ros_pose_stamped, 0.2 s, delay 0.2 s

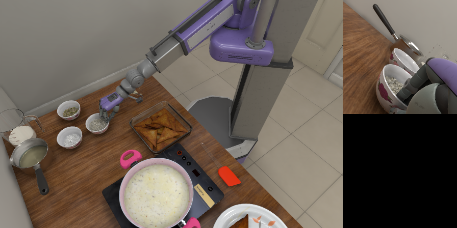R 572 516 40, 25 24 -94, 67 65 34, 0, tips 14 39 121, 20 53 120, 6 51 122, -8 30 71, -17 31 62. Camera 178 1133 929, 10 -61 -78, -99 -16 0
pose: {position: {x: 0.5724, y: 0.5159, z: 0.0400}, orientation: {x: 0.383, y: 0.907, z: 0.161, w: 0.068}}
gripper: {position: 0.0000}
thumb: {thumb_x: 0.0139, thumb_y: 0.0392, thumb_z: 0.1213}
index: {index_x: 0.0201, index_y: 0.0525, index_z: 0.1204}
middle: {middle_x: 0.0058, middle_y: 0.0512, middle_z: 0.1219}
ring: {ring_x: -0.0082, ring_y: 0.0297, ring_z: 0.0709}
little: {little_x: -0.0169, little_y: 0.0306, little_z: 0.0621}

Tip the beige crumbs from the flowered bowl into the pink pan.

pose: {position: {x: 0.5713, y: 0.5172, z: 0.0596}, orientation: {x: 0.383, y: 0.907, z: 0.162, w: 0.068}}
gripper: {position: 0.0001}
thumb: {thumb_x: 0.0200, thumb_y: 0.0692, thumb_z: 0.1043}
index: {index_x: 0.0195, index_y: 0.0375, index_z: 0.1134}
middle: {middle_x: 0.0045, middle_y: 0.0372, middle_z: 0.1136}
ring: {ring_x: -0.0080, ring_y: 0.0285, ring_z: 0.0645}
little: {little_x: -0.0163, little_y: 0.0305, little_z: 0.0584}
